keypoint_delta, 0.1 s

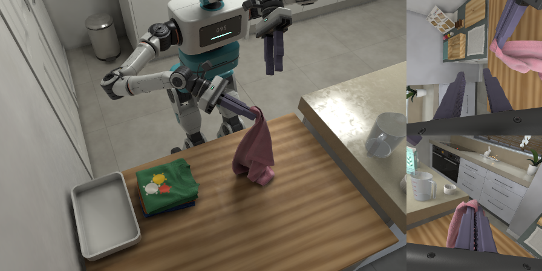R 142 760 696, 87 26 -41, -41 -6 -91, 3. L 204 645 777, 0 56 -83, -39 76 52, 34. Base. Camera 1952, -2 78 63, 100 2 0

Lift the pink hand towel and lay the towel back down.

R493482502494509490498505499 L518511518492497496501500499 B500500500
